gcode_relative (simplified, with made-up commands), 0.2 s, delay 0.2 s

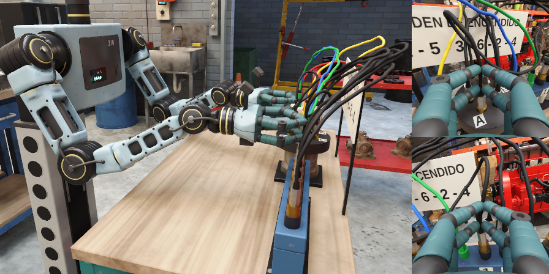R 695 -192 202, 100 6 -2, 6 -99 -15, 0, tips 19 -2 130, 19 11 131, -19 9 131, -19 -8 131. L 670 24 190, 94 -35 -4, -35 -94 -3, 0, tips 18 8 129, 19 -7 128, -19 -8 129, -19 10 129. Base. Camera 705 -871 417, -28 90 -34, 95 30 0

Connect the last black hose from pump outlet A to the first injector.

T1 G91 G1 X0.6 Y-0.1 Z0.5
T2 G91 G1 X0.8 Y0.0 Z0.5
T2 M100 (thumb) 0.0 -2.0 -1.0
T2 M100 (index) 0.0 2.1 -2.0
T2 M100 (middle) 0.0 2.0 -2.0
T2 M100 (ring) 0.0 -2.1 -2.0
